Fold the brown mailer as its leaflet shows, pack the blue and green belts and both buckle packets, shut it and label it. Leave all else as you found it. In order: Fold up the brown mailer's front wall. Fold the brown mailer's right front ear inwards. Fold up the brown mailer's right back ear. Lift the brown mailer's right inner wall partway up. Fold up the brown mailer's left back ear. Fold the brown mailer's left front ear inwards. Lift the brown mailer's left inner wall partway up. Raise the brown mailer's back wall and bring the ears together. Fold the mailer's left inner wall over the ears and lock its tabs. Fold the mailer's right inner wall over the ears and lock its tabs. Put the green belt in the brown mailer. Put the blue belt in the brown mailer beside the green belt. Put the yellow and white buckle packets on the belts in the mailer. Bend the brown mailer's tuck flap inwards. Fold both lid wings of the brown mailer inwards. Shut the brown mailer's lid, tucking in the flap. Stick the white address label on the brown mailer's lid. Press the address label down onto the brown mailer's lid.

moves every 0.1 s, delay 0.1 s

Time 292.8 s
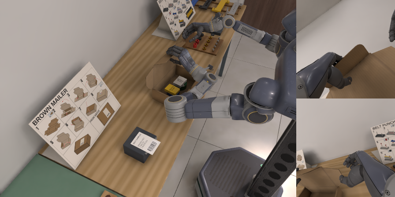C547 R552705563433553449434487574035t515522624i521572626m504572625r488572622l472574610e676709551 L528699516424537553521592467034t515478624i521430626m504428625r488427622l472426609e525689419

L521469484490500485500e498486502
L512468475490498483500e496487494
L492472462490495480500e494488478
L474478453490493478500e493492461
L463485449492492479500e497498453
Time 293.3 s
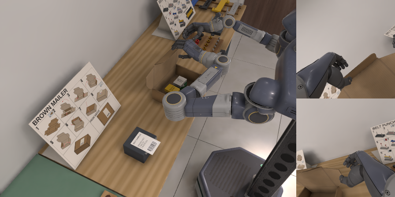C547 R553705563432553449434487574035t515522624i521572626m504572625r488572622l472574610e676709551 L531685502439569539551572452035t515478624i521429626m504428625r488427622l472426609e522683410

L456491449495491478500e502505450
L453495451498493476500e507512447
L457502459504497475500
L464510471513501476500
L470516482519503478500
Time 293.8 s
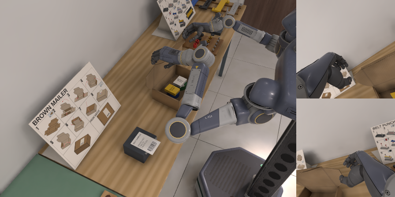C547 R552705563433553449434487574035t515522624i521572626m504572625r488572622l472574610e676709551 L509683477473590534581540457035t515478624i521429626m504428625r488427622l472426609e527694383

L474519488522504479500
L476521490524504480500e533547487
L477521491524504480500
L478522492523504481500
L480524494521504482500
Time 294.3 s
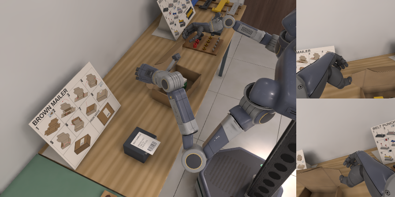C547 R552705563433553449434487574035t515522624i521572626m504572625r488572622l472574610e676709551 L496693473511570570591522464035t515478624i521429626m504428625r488427622l472426609e544718377

L486525499516503486500
L495526506508501493500
L502520508
L503509504
hold
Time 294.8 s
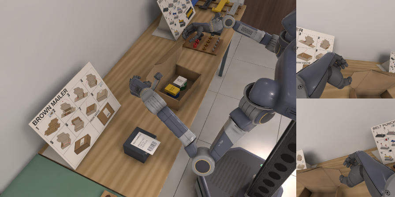C547 R552705563433553449434487574035t515522624i521572626m504572625r488572622l472574610e676709551 L492705475524553581592513464035t515478624i521429626m504428625r488427622l472426609e552727381

hold
R494504493t500504500i500495500m500496500r500496500l500497500 L504505507t500497500i500506500m500504500r499505500l500504500
R488510488t500505500i500494500m500495500r500495500l500496500 L506510515t500496500m500505500l500505500e501502504
R486512486i500494500m500495500r500495500l500495500 L507512518i500506499m500505500r500505500l500505500
R487512486t500504500i500494500m500495500r500495500l500495500 L507512518t500496500i500507499m500505500r500506500l500505500
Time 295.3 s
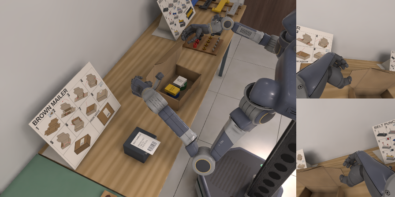C547 R549708560433553449434487574027t515526624i521567626m504568625r488569622l472571610e673711550 L493708479524553581592513464027t515475624i521434626m504432625r487431622l472429609e553728382

R487511486t500503500i500494500m500495500r500495500l500494500 L508511517t500497500i500506500m500505500r500506500l500505500
R488510488t500503500i500494500m500495500r500495500l500494500 L507510515t500497500i500504500m500505500r500506500l500505500
R493506492t500504500i500494500m500495500r500495500l500494500 L504505509t500496500i500504500m500505500r500506500l500505500
Rt500504500i500494500m500495500r500495500l500494500 Lt500496500i500505500m500505500r500506500l500505500
Rt500504500i500494500m500495500r500495500l500494500 Lt500496500m500505500r500506500l500505500
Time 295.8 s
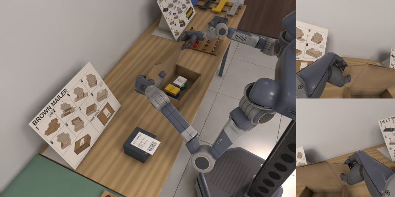C547 R543713554433553449434487574014t515531624i521558626m504561625r488561622l472563610e669713550 L496713487524553581592513464015t515471624i521441625m504440625r487440622l472437609e554730385

Rt500504500i500493499m500495500r500495500l500494500 Lt500496500i500505500m500505500r500506500l500505500
Rt500504500m500495500r500495500l500494500 L501500499t500496500i500505500m500505500r500506500l500505500
Rt500504500i500497499m500495500r500495500l500495500 Lt500496500i500505500m500505500l500505500
Rt500504500i500499500m500495500r500495500 Lt500496500m500505500l500505500
Rt500505498i500497499m500499499r500493500l500495499 L501499499t500495500
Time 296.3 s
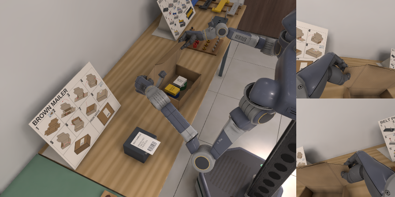C547 R543713554433553449434487574002t515536624i521552625m504553626r488554622l472554610e669713550 L496713487524553581592513464003t515465624i521448626m504447626r487448622l472445609e554730385

Rt502516494i499491497m500497498r500497499 Lt500494498i499504498m500501499r500502499l500506500
R501500499t503527488i499485493m500495496r501495498 Lt502483493i499510496m500504497r501504498
R503500498500504500500t504529486i498485492m500494496r501494497e502500500 L503500499500497500500t503473487i498515492m500507495r501505498
R504500497500508500500i497484492m501493496r501495497e504504497 L505500497500492500500t503472487i499516493
R506499493500512500500t502529487m501494498e502513490 L508499496500488500500t503472487i497516493m501508496
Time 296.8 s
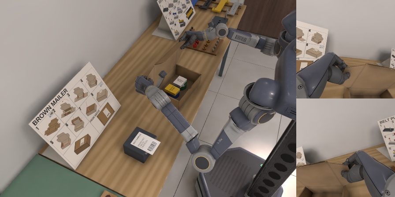C547 R543713554431553452437487576000t517537624i527549625m504551624r487551622l472550609e671714549 L496713487521553582594513467000t516462624i524450625m504449625r487449622l472451609e556732386

R507498491500514500500i493484493r501495498 L510499496500486500500
R507499491500515500500t502527487i497482492m500493497r501495498 L511500496500485500500i500517492r501505498
R507500490500514500500 L512500497501486500500
R507500488500514500500r501493496 L513500498501487500500
R506500485500514500500 L515499500500487499500
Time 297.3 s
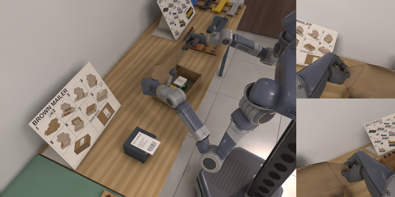C547 R547713551420553471459487590000t515539623i522550626m504552625r487553623l472550609e668728537 L501713485499553585599514493000t515462623i520450625m505449625r487449622l472451609e568739391

R504499483500513500500 L517499502500487499500
R502500482500513500500 L518500504500487500500
R501501480500514500500t503526488i497481490r501496498e481512483 L519501506500486500500e510504511
R500501479500514500500 L519501507500485500500i499519491
R498502479500514500500 L518502508500485500500
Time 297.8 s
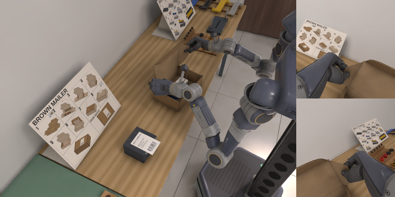C547 R549713545415553495486486598000t516539623i522552626m504550624r488549620l472550609e659736526 L508713485475553581597514521000t516461623i520448626m505450624r488452621l472451609e575743398

R498503478500515500500i498479490r501500500 L518503509500486499500
R497504479500514500500 L517504509500487499500m500505498
R497505480500512499500 L516505509500488500500
R500507481500510499500m501496498 L516506507500489500500
R502509482500508499500e487500498 L516508505500492500500
